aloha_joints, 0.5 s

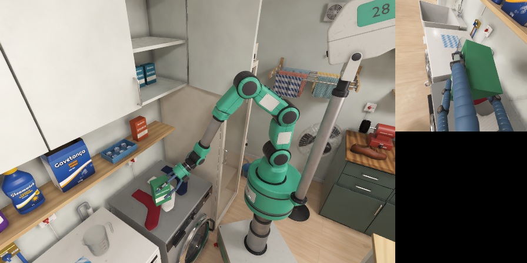R joints 9 3 43 110 -41 -41 -43, 753 9 1170, 81 30 -50, 58 -32 75, 84. Torso joints 286. Camera 719 856 2085, -19 -83 -52, -98 22 0
[0.162, 0.049, 0.759, 1.923, -0.708, -0.708, -0.744, 0.66, 0.286]

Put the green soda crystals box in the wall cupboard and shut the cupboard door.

[0.115, -0.205, 0.698, 2.022, -0.322, -0.442, -0.830, 0.58, 0.286]
